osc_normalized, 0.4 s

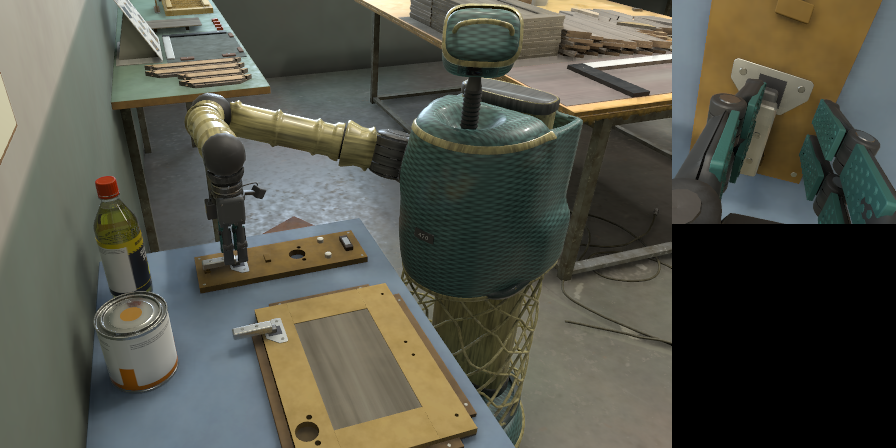R 653 -190 70, 1 -1 -100, 45 89 0, 39. Base. Camera 1223 708 778, -60 -60 -53, -71 71 0

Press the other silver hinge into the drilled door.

[-0.029, -0.078, -0.001, 0.000, 0.000, 0.000, 0.30, 0.001, 0.000, 0.001]
